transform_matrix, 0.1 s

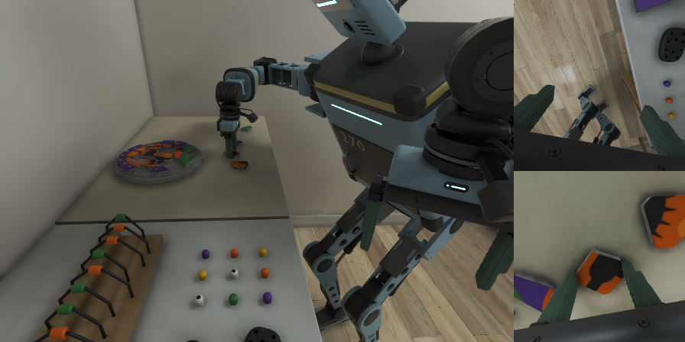R 358 -381 20, -1 0 -100, 54 84 -1, 56. L 392 363 201, 0 0 -100, 61 -79 0, 110. Base. Camera 667 497 439, -37 -80 -48, -91 42 1
right matrix: -0.842 0.540 -0.011 0.358 0.540 0.842 -0.002 -0.381 0.008 -0.008 -1.000 0.020; gripper: 0.056
left matrix: 0.795 0.607 -0.003 0.392 0.607 -0.795 -0.001 0.363 -0.003 -0.001 -1.000 0.201; gripper: 0.110
base: 0.000 0.000 0.000

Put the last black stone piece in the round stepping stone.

right matrix: -0.842 0.540 -0.010 0.358 0.540 0.842 -0.002 -0.381 0.007 -0.007 -1.000 0.025; gripper: 0.049
